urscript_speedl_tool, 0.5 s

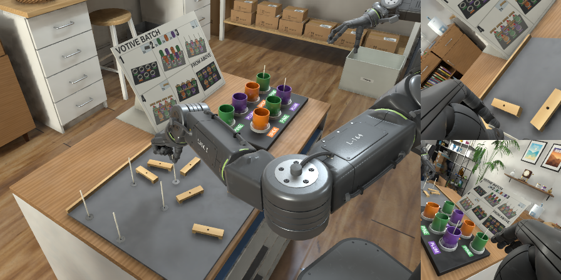R 479 475 1149, -34 90 -28, -94 -34 5, 81, tips 13 -10 103, 18 89 104, 3 90 105, -11 90 102, -24 88 86. L -93 568 645, 0 100 0, 67 0 -74, 0, tips 13 -33 104, 14 -46 105, 5 -36 61, -8 -34 54, -18 -33 49. Base. Camera 662, 0 62 79, 100 -1 0

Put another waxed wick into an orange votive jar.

speedl(in_tool([0.000, 0.000, 0.000, 0.00, 0.00, 0.00]), a=5) # right
rq_move(0) # right
set_thumb([0.000, 0.000, 0.000]) # right
set_index([0.000, 0.000, 0.000]) # right
set_middle([0.000, 0.000, 0.000]) # right
set_ring([0.000, 0.000, 0.000]) # right
set_little([0.000, 0.000, 0.000]) # right
speedl(in_tool([0.019, -0.005, -0.081, 0.00, 0.00, 0.00]), a=5) # left
rq_move(255) # left
set_thumb([0.000, 0.000, 0.000]) # left
set_index([0.000, 0.000, 0.000]) # left
set_middle([0.000, 0.000, 0.000]) # left
set_ring([0.000, 0.000, 0.000]) # left
set_little([0.000, 0.000, 0.000]) # left
set_base([0.000, 0.000, 0.000])
